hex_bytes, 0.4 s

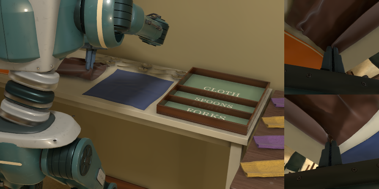R -196 671 1511, -15 97 -18, 88 21 43, 3. L -375 686 1588, -4 97 -24, 22 -23 -95, 2. Base. Camera 719, 0 46 89, 100 -1 0

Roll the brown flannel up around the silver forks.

8248228257D37348E1F5281E7E583783572E732F77800800800
